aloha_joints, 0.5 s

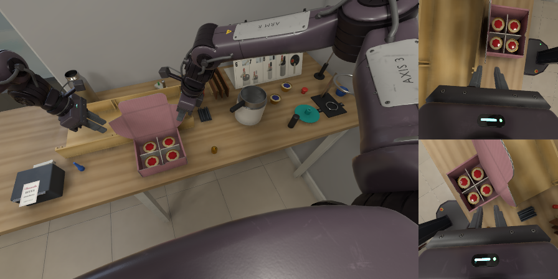R joints 105 29 -119 89 -46 15 -91, 573 -63 1070, 15 33 -93, 91 -41 0, 25. L joints 85 35 -91 55 -74 22 -156, 622 210 1053, 2 -42 -91, -100 -4 0, 27. Torso joints 869. Base. Head -18 56. Camera 125 -21 1568, 53 -17 -83, -31 -95 0
[1.483, 0.611, -1.588, 0.953, -1.297, 0.382, -2.729, 0.25, 1.836, 0.505, -2.078, 1.555, -0.811, 0.260, -1.590, 0.22, 0.869, 0.000, 0.000, 0.000, -0.315, 0.979]

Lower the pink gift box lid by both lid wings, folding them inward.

[1.501, 0.561, -1.628, 0.889, -1.287, 0.420, -2.761, 0.25, 1.852, 0.340, -2.223, 1.148, -0.784, 0.688, -2.113, 0.22, 0.872, 0.000, 0.000, 0.000, -0.315, 0.979]
